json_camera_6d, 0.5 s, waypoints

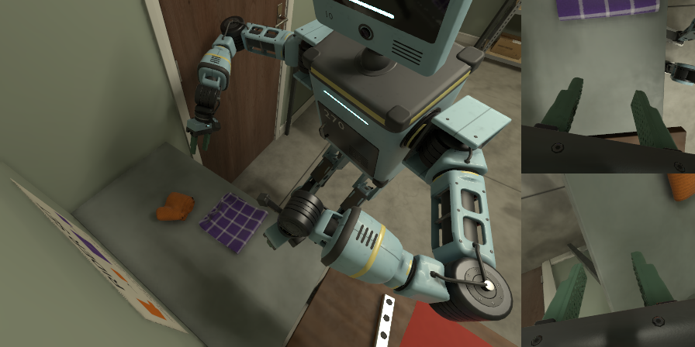R -238 -95 974, -25 83 50, -56 30 -77, 50. L 53 171 687, -14 44 89, 80 -49 36, 53. Base. Camera 1617, 2 -59 -81
{"right": {"position": [-0.238, -0.095, 0.974], "rotation": [0.788, 0.474, -0.393, -0.562, 0.296, -0.772], "gripper": 0.050}, "left": {"position": [0.053, 0.171, 0.687], "rotation": [-0.591, -0.755, 0.284, 0.795, -0.485, 0.363], "gripper": 0.053}, "base": [0.000, 0.000, 0.000]}

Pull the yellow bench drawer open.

{"right": {"position": [-0.144, -0.069, 1.013], "rotation": [0.888, 0.260, -0.378, -0.406, 0.061, -0.912], "gripper": 0.045}, "left": {"position": [0.063, 0.153, 0.719], "rotation": [-0.696, -0.681, 0.228, 0.700, -0.573, 0.427], "gripper": 0.053}, "base": [0.000, 0.000, 0.000]}
